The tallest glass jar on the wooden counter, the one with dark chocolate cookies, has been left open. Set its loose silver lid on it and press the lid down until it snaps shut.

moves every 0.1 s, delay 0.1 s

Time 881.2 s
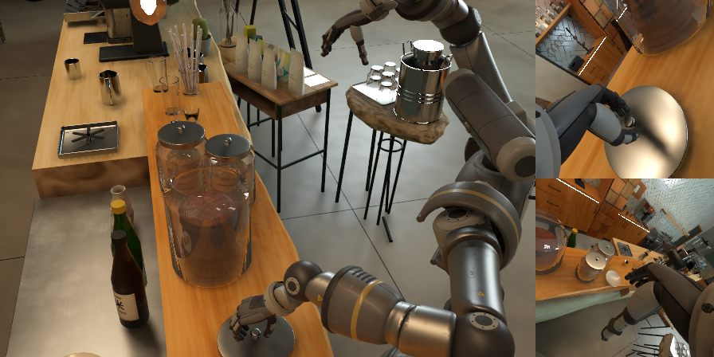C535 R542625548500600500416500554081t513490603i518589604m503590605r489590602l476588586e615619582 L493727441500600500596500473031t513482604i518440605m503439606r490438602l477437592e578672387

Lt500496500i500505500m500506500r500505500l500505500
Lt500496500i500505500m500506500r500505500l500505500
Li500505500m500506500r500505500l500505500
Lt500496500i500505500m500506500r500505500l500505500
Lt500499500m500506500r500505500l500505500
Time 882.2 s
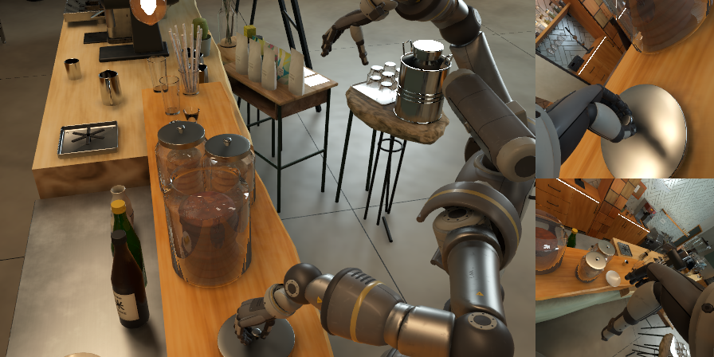C535 R542625548500600500416500554081t513490603i518589604m503590605r489590602l476588586e615619582 L493728441500600500596500473013t513475604i518448605m503450605r490454602l477453592e578673387

L500485500i499509497m500505498
L500475500
L500466500
L500456500
L500449500e496503500
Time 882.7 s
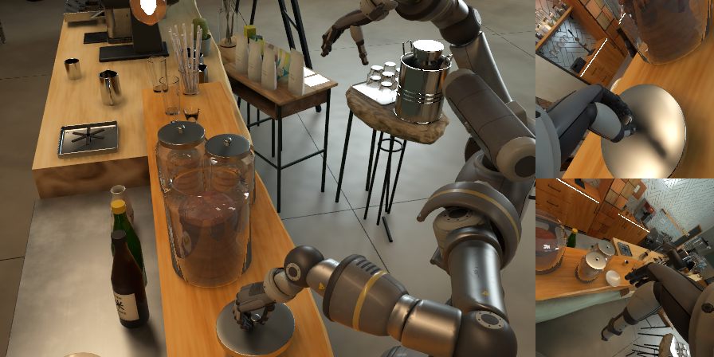C535 R542625548500600500416500554081t513490603i518589604m503590605r489590602l476588586e615619582 L493715441500600500596500473012t513474604i518448605m503450605r490455602l477453592e579672387

L500446501
L500446501
L499446503
L497447506499500500500
L495451511
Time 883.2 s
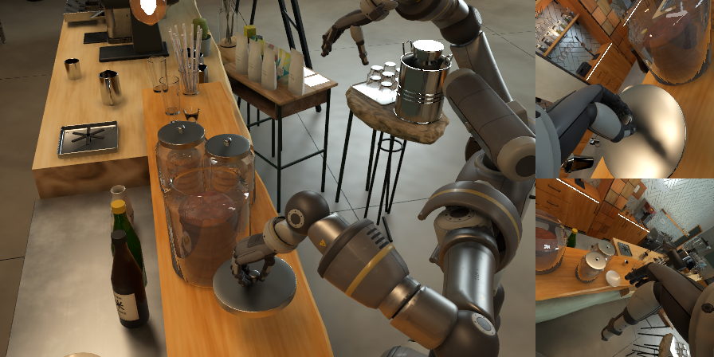C535 R542625548500600500416500554081t513490603i518589604m503590605r489590602l476588586e615619582 L492686442500600500596500473012t513474604i518448605m503450605r490455602l477453592e573673389

L493455515e442523525
L491464517e431533538
L490473519e437527543
L490478522e453509540
L489478528e467491534
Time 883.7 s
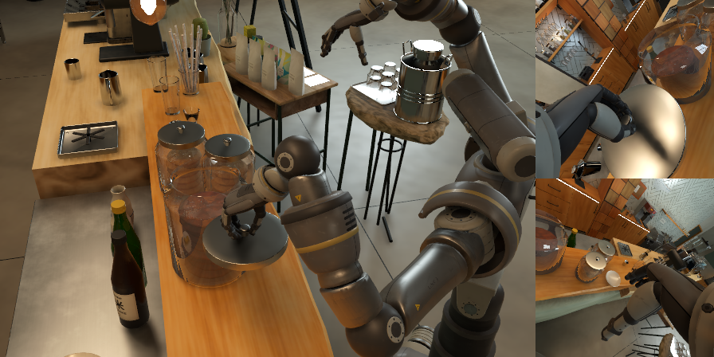C535 R542625548500600500416500554081t513490603i518589604m503590605r489590602l476588586e615619582 L488666450500600500596500473012t513474604i518448605m503450605r490455602l477453592e543684404

L485480537e474482531
L481486545e478480531
L477494549e481483530
L477500551e486483526
L478503549e488485526
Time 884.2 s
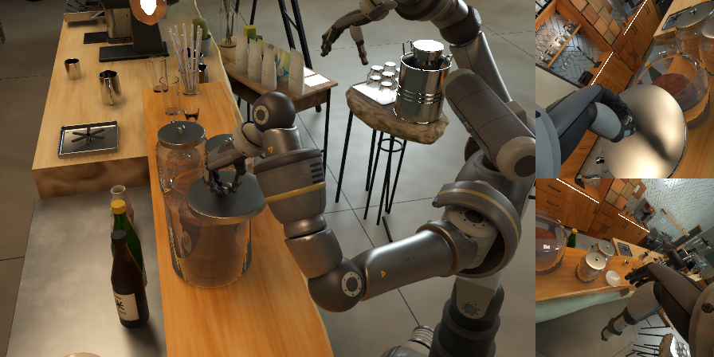C535 R542625548500600500416500554081t513490603i518589604m503590605r489590602l476588586e615619582 L478659473500600499596499473012t513474604i518448605m503450605r490455602l477453592e528676422

L480504546
L482506542
L483506536
L486504528
L491502521
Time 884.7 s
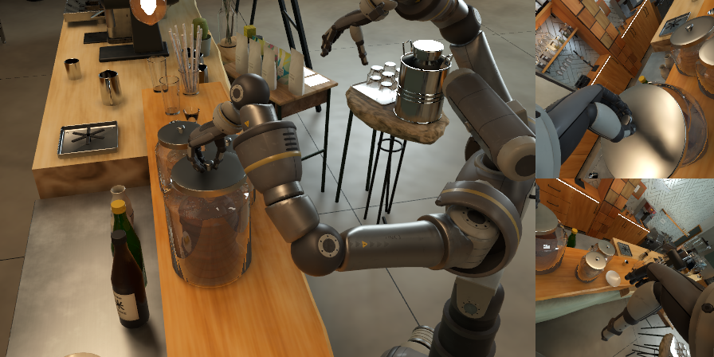C535 R542625548500600500416500554081t513490603i518589604m503590605r489590602l476588586e615618582 L468661496500600499596500473012t513474604i518448605m503450605r490455602l477453592e521671439

L495501514
L497501508
L498501503
hold
hold
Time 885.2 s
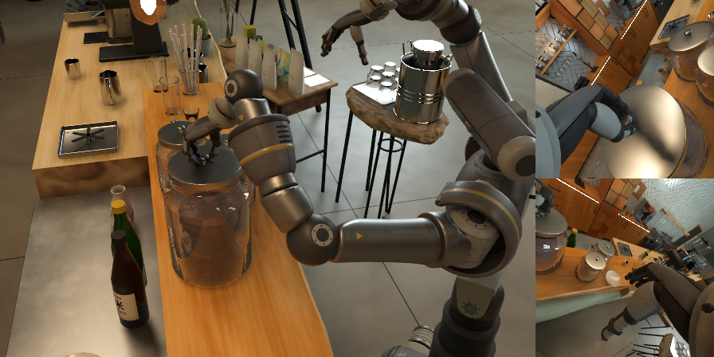C535 R542625548500600500416500554081t513490603i518589604m503590605r489590602l476588586e615618582 L466662501500600499596500473012t513474604i518448605m503450605r490455602l477453592e519670445

hold
hold
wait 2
L500503499
L499507499
L499509500
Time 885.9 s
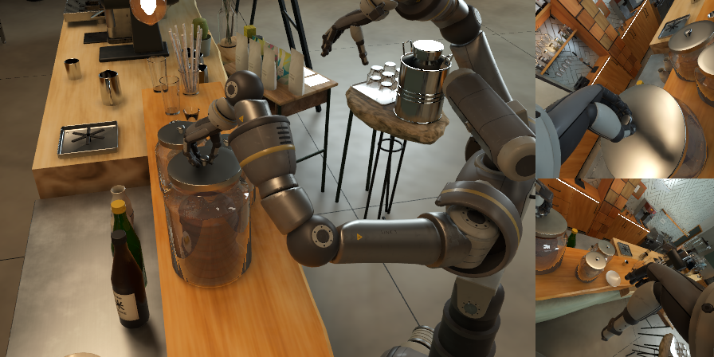C535 R542625548500600500416500554081t513490603i518589604m503590605r489590602l476588586e615618582 L466663501500600499596500473012t513474604i518448605m503450605r490455602l477453592e519670444

L500508500
L501508500
L500508500
L500507500
L500506500
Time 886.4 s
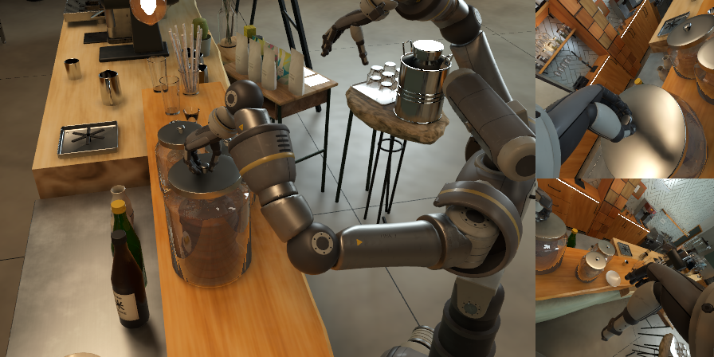C535 R542625548500600500416500554081t513490603i518589604m503590605r489590602l476588586e615618582 L466667501500600499596500473012t513474604i518448605m503450605r490455602l477453592e519673442

hold
hold
hold
L500505500
L500509500
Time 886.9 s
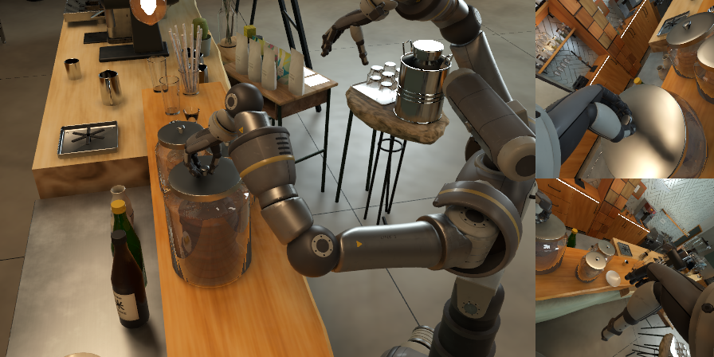C535 R542625548500600500416500554081t513490603i518589604m503590605r489590602l476588586e615618582 L466669501500600499596500473012t513474604i518448605m503450605r490455602l477453592e519674442

L500510500i499509497m501506498r500501500l500501500
L499513500
L499516500
L499518500
hold
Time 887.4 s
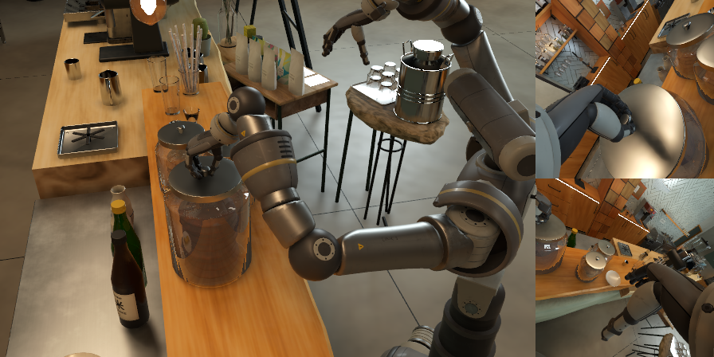C535 R543625548500600500416500554081t513490603i518589604m503590605r489590602l476588586e615618582 L466670501498600501596502473011t512473603i517449605m503450605r490455602l477454592e520675440

L498517500
L498512500
L498506500
L498500500e500495501
L499496500t502487496i500508498m500504499
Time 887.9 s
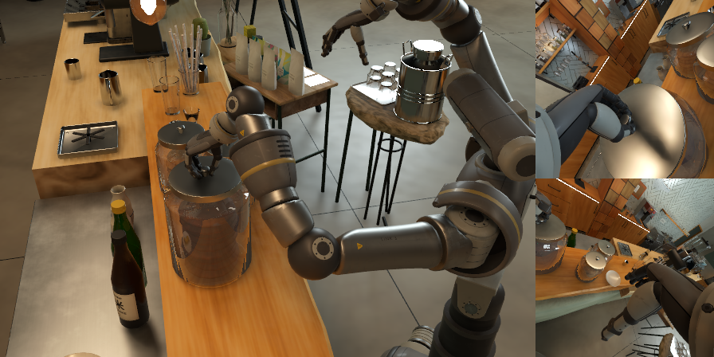C535 R542625548500600500416500554081t513490603i518589604m503590605r489590602l476588586e615619582 L466670501500600500596500473011t512474604i517450605m503451605r490455602l477454592e520675441

L500495500
hold
hold
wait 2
L500498500t500493498i499504499m500502499
Lt500501500i500501500m500501500
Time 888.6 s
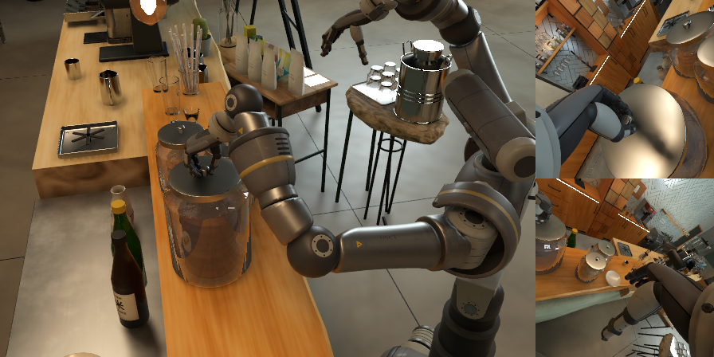C535 R542625548500600500416500554081t513490603i518589604m503590605r489590602l476588586e615619582 L465669501500600499596500473011t513474604i518449605m503451606r490455602l477454592e520674441

L501499500i500499500m500499500r500499500l500499500
hold
Lt500500499i500499500m500499500r500498500l500498500
Li500499500m500498500r500498500l500498500
L500500500t500504500i500495500m500494500r500494500l500494500
L500499500t500508500i500491499m500490499r500491500l500491500
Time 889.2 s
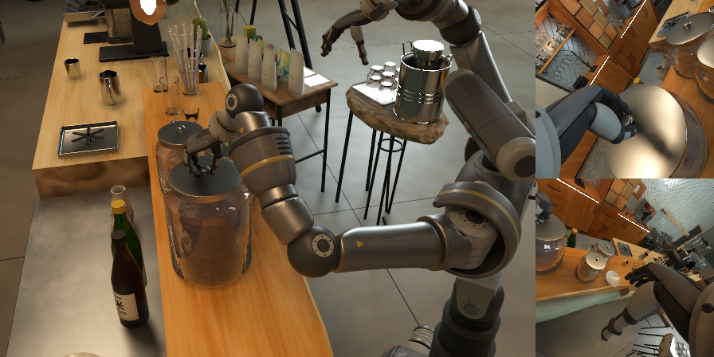C535 R542625548500600500416500554081t513490603i518589604m503590605r489590602l476588586e615619582 L466669501500600499596500473017t513477604i518447606m503448606r490453602l477452592e520674441

L500495500t500511500i500490499m500488499r500488500l499488501
L500490500t500511500i500489499m501488499r500486500l499485500
L501483500t500511500i499490500m501489500r500484500l499484500
L503476499t500511500i499489500m500489500r500487500l501487499
L510469497t500511500i500489500m500489500r500485500l501490499
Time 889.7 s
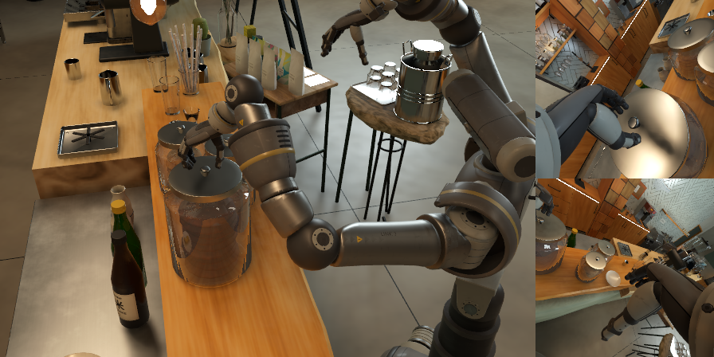C535 R542625548500600500416500554081t513490603i518589604m503590605r489590602l476588586e615619582 L466663501500600499596500473048t513492604i518431605m503431605r490433602l476431592e519671443

L519467495t500510500i500490500m500490500r500487500l501492498e505479500
L532473491t500506500l500494498e511478486
L540481488t500502500l500495498e515482474
L538488488e515486474
L531493491e514488478
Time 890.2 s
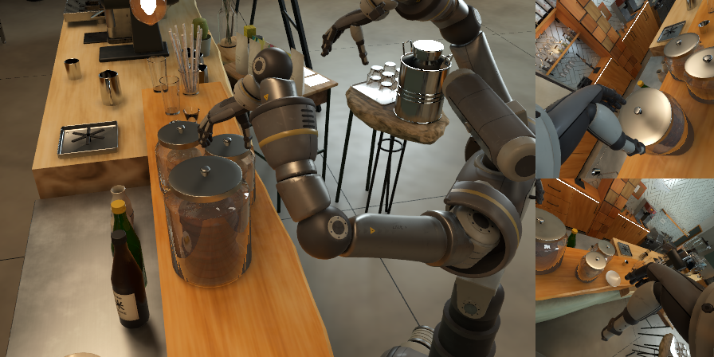C535 R542625548500600500416500554081t513490603i518589604m503590605r489590602l476588586e615619582 L481649497499600499596501473070t513502604i518420605m503420605r489419602l477419589e524661439

L521496495e509492487
L513497497e506495492
L507499498
hold
hold
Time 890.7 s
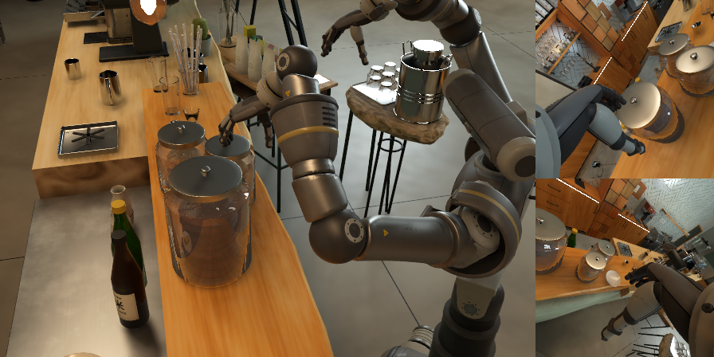C535 R542625548500600500416500554081t513490603i518589604m503590605r489590602l476588586e615619582 L490647494500600499596500473070t513502604i518420605m503419605r489418602l477418589e528657432

hold
hold
hold
hold
hold
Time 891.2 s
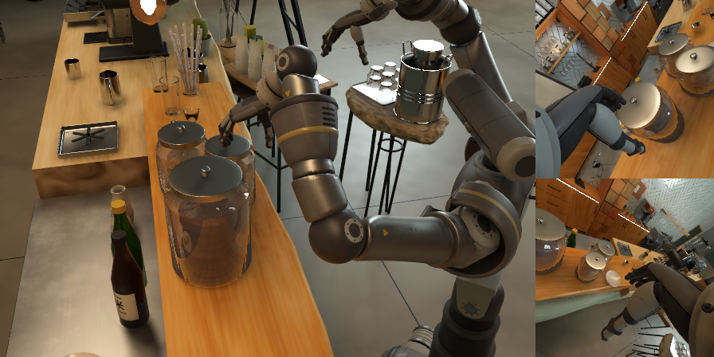C535 R542625548500600500416500553081t513490603i518589604m503590605r489590602l476588586e615619582 L490647494500600499596500473070t513502604i518420605m503419605r489418602l477418589e528657432

hold
hold
hold
hold
hold
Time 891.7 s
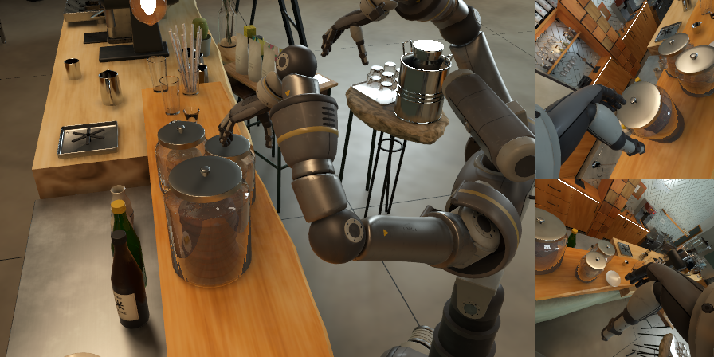C535 R542625548500600500416500553081t513490603i518589604m503590605r489590602l476588586e615619582 L490647494500600499596500473070t513502604i518420605m503419605r489418602l477418589e528657432

done
